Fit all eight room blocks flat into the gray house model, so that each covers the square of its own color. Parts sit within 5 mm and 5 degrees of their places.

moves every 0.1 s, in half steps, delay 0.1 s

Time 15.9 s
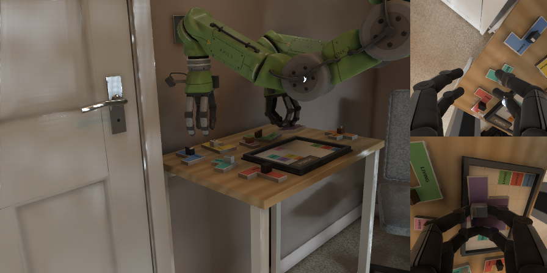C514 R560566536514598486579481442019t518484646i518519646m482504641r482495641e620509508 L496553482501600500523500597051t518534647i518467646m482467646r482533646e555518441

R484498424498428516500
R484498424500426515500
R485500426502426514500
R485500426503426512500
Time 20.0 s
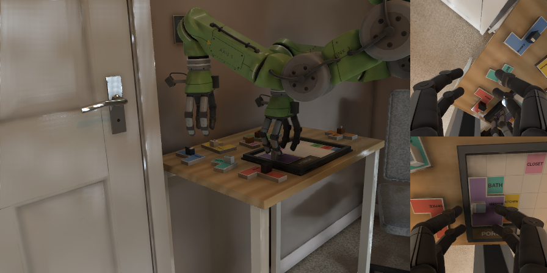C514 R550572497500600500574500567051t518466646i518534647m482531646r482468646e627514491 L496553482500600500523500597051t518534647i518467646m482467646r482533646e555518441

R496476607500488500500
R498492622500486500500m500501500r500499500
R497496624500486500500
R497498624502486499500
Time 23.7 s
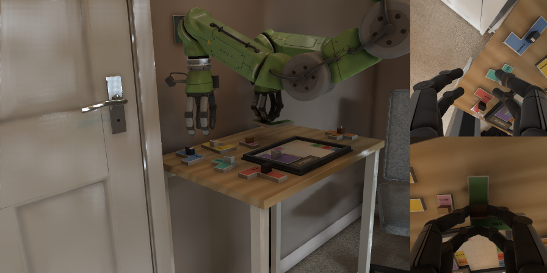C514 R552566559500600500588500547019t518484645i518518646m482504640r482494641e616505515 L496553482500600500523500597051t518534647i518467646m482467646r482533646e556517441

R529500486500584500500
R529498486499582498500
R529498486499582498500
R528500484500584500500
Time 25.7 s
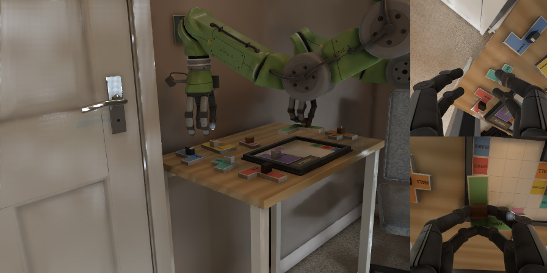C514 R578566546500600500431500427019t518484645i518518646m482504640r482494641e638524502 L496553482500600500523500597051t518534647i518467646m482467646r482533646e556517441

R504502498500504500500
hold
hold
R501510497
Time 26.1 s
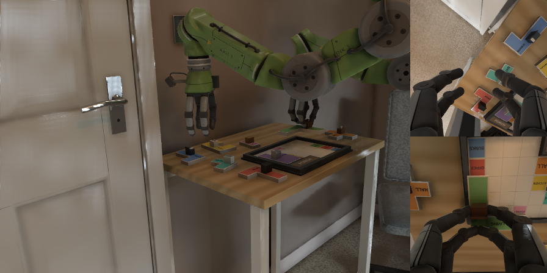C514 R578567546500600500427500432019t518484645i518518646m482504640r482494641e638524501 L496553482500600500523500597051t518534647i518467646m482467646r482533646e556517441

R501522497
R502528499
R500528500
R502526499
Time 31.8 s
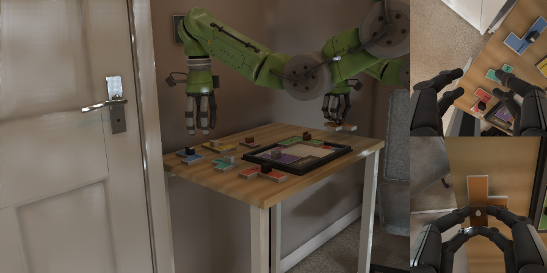C514 R612569566500600500423500436019t519483645i518517646m482504641r482495641e649526501 L496553482500600500523500597051t518534647i518467646m482467646r482533646e556517441

R400490420
R402496412498498501500
R410498405499498503500
R417500396499496503500
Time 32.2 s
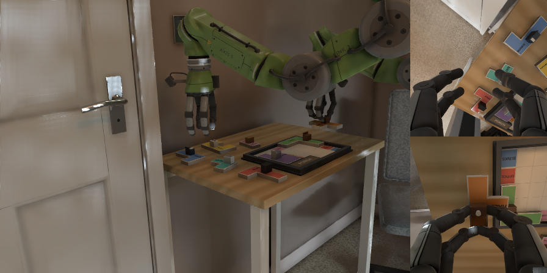C514 R593566552501600501424501435019t519483645i518517646m482504641r482495641e645525499 L496553482500600500523500597051t518534647i518467646m482467646r482533646e555517441

R427500389
R437500387498498501500
R450500397498498501500
R462502412
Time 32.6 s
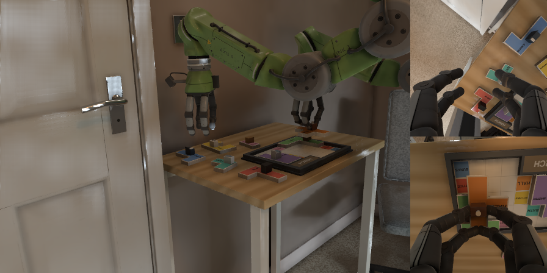C514 R577566530501600501425501433019t519483645i518517646m482504641r482495641e642526496 L496553482500600500523500597051t518534647i518467646m482467646r482533646e556517441

R477506438498498501500
R488508460
R496506480
hold
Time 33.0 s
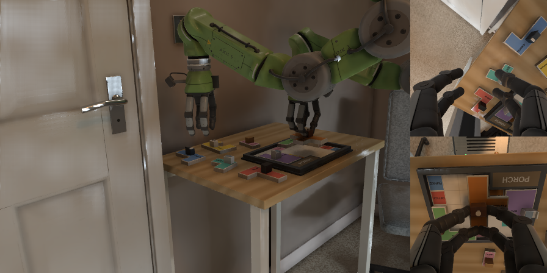C514 R571567516501600501426501432019t519483645i518517646m482504641r482495641e640527493 L496553482500600500523500597051t518534647i518467646m482467646r482533646e555517441

hold
hold
R502510499
R502522499
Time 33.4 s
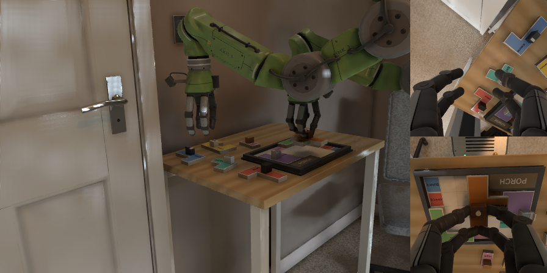C514 R571567515501600500426501432019t519483645i518517646m482504641r482495641e640528493 L496553482500600500523500597051t518534647i518467646m482467646r482533646e555517441

R503528501
R503530501
R502528499
R502524499
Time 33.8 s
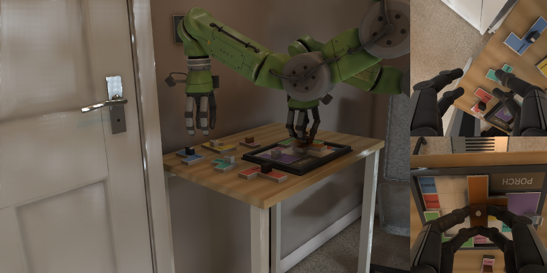C514 R571573515501600500426501432019t519483645i518517646m482504641r482495641e641530493 L496553482500600500523500597051t518534647i518467646m482467646r482533646e555517441

R503516497
R504514494
R502510495
R501508497
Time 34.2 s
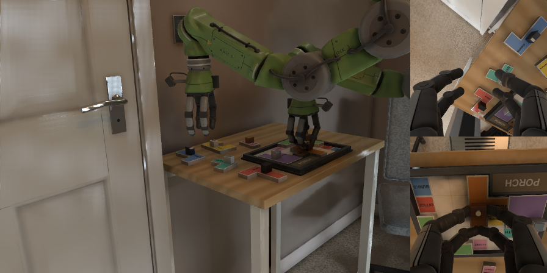C514 R571577515501600500426500432019t519483645i518517646m482504641r482495641e642531492 L496553482500600500523500597051t518534647i518467646m482467646r482533646e556517441

R502504499
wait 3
Rt500527487i500462479m500475484r500525485
Rt500510497i500486495m500491496r500509496
R502498499t500499500i500500501m500500501r500501500
Rt500499500i500501500m500501500r500499500
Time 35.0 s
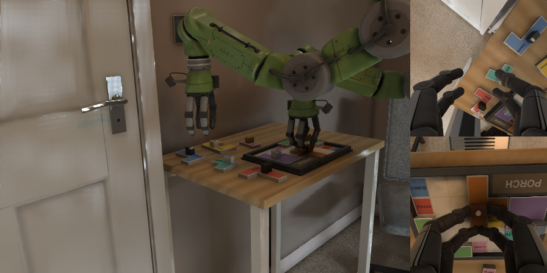C514 R571578514501600500426500432021t519482646i518518646m482505642r482494641e642532492 L496553482500600500523500597051t518534647i518467646m482467646r482533646e555517441

R502500499t500499499i500501499m500501499r500499499
Rt500499499i500501499m500501499r500499499
Rt500495500i500505500m500508501r500492501
R502496499t500486501i500512501m500519504r500482504
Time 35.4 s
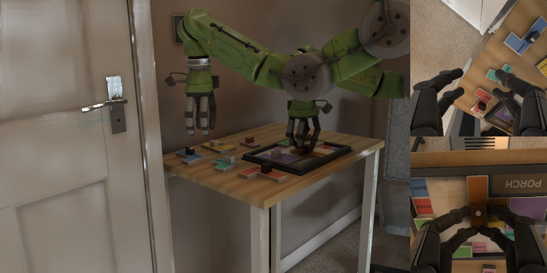C514 R571578514501600500426500432026t519479645i518521646m482508641r482492641e642532492 L496553482500600500523500597051t518534647i518467646m482467646r482533646e555517441

R502482499t500486501i500513500m500522504r500478504
R503464501t500492500i500509500m500518503r500482503
R505442507501502502500
R508428520500506500500m500506501r500495501 L504498500500498500500
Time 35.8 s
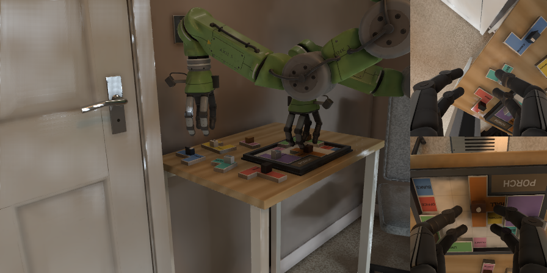C514 R571573515500600500426500432051t519466646i518533646m482530646r482470646e642531492 L496553482500600500523500597051t518534647i518467646m482467646r482533646e555517441

R521434552500518500500t500500501r500497501 L509500505500490500500
R536450584500530500500 L513504512500480500500
R550468603500536500500e501488513 L521506520500468500500e510500504
R558478606500538500500 L530508527500456500500e515498505
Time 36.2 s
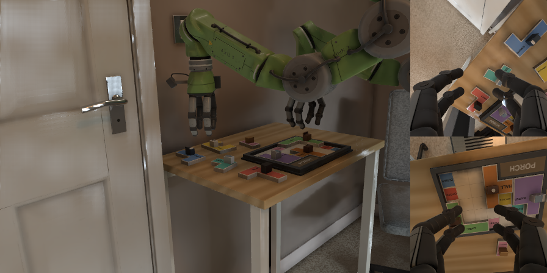C514 R576561527500600500417500444052t519466647i518534646m482534647r482466647e641526495 L498553483501600500513500599051t518534647i518467646m482467646r482533646e556518441

R567480602500538500500e502496514 L538512534500442500500e517502506
R574482597501536497500 L542516539501434502500
R580482591501536497500 L544520540500432500500
R586482584502538499500 L542522539500432500500
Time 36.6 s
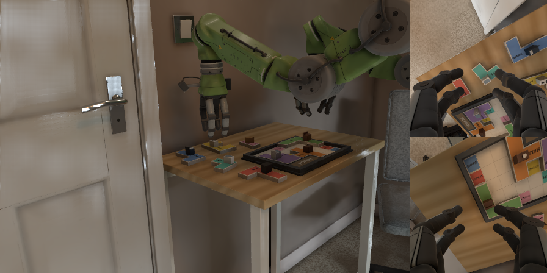C514 R589557548500600499405500468052t519466647i518534646m482534647r482466647e643523500 L505556491500600500472500596051t518534647i518467646m482467646r482533646e559519442

R591480580502538499500 L540528540500430500500
R591480575502538499500 L539536538500432500500
R576484571501534497500 L534544531502442499500
R558486563501528497500 L527546524502456499500
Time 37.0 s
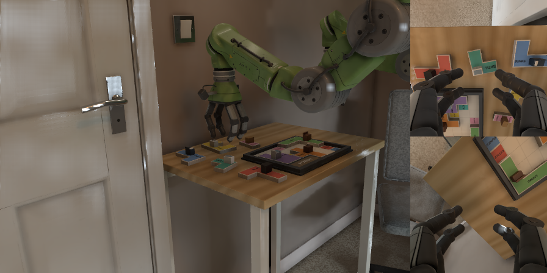C514 R608554564499600500400499494052t519466647i518534646m482534647r482466647e646519503 L513563499501600499431501573051t518534647i518467646m482467646r482533646e562525445

R539488549502520499500 L517542515500472500500
R526492533502514499500 L509534507500486500500
R513496516 L504520500
hold
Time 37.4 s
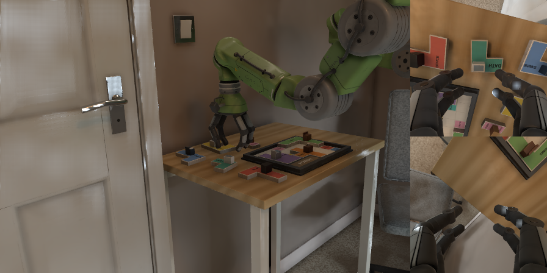C514 R615552574500600500400500507052t519466647i518534646m482534647r482466647e647517508 L516571502501600499420501560051t518534647i518467646m482467646r482533646e564529445

hold
R501498497500500500500
R501498497
hold
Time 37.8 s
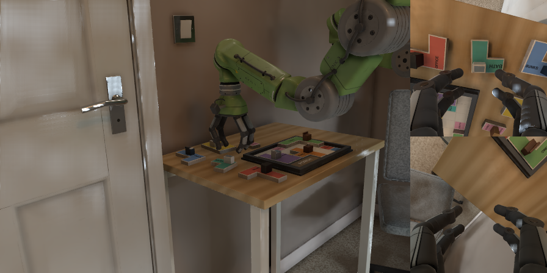C514 R615552574500600500400500508052t519466647i518534646m482534647r482466647e647517509 L516572502501600500420501560051t518534647i518467646m482467646r482533646e564530445

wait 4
R499498498
hold
hold
hold
L501512497t500494500i500505500m500505500r500495500
L501526497501498502500t500489500i500511500m500511500r500489500
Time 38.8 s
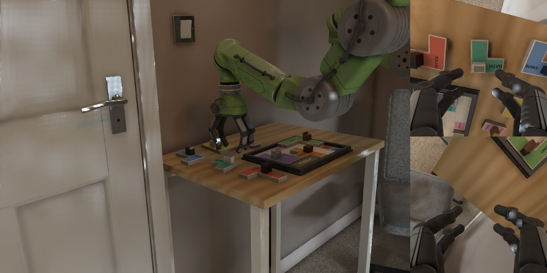C514 R615552574500600500400500507052t519466647i518534646m482534647r482466647e646517509 L516572502501600500420501560051t518534647i518467646m482467646r482533646e564530445

L501532497t500488500i500511500m500511500r500489500
L500528500t500488500i500511500m500511500r500489500
L502520499t500488500i500511500m500511500r500489500
L501512497t500495500i500511500m500511500r500489500
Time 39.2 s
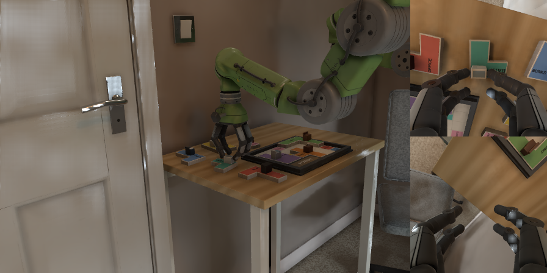C514 R615552574500600500400500507052t519466647i518534646m482534647r482466647e646517509 L516578502500600500419500559024t518519647i518479646m482480646r482521646e565531444

L501506497t500494497i500509497m500508497r500493497
Lt500480490i500529485m500523487r500477487
Lt500468481i500543471m500535475r500464475
Lt500466479i500546468m500532476r500467476
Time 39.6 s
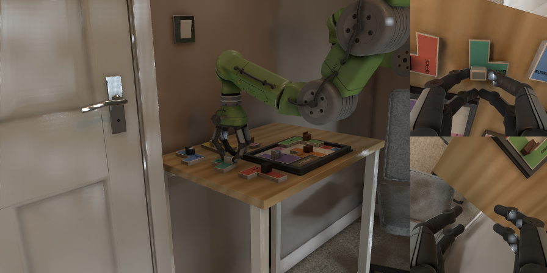C514 R615552574500600500400500507052t519466647i518534646m482534647r482466647e646517509 L516579502500600500419500559020t518517646i518482646m482495641r482506641e565531444

Lt500464478i500547467m500532477r500468477
Lt500465479m500532478r500469478
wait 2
L501482497
L502462499
